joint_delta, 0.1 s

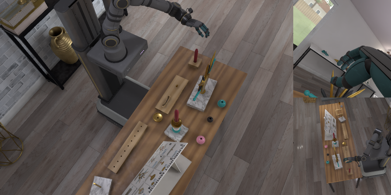R joints -42 17 5 110 79 -58 -47, 522 248 1067, 66 -7 -75, 72 -24 65, 28, tips 13 19 105, 20 60 105, 5 60 105. Torso joints 537. Base. Camera 851 -629 2103, -33 34 -88, 83 55 -10

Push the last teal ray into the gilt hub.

R495501505485526481469500t499500500i500500500m500500500 B500500500
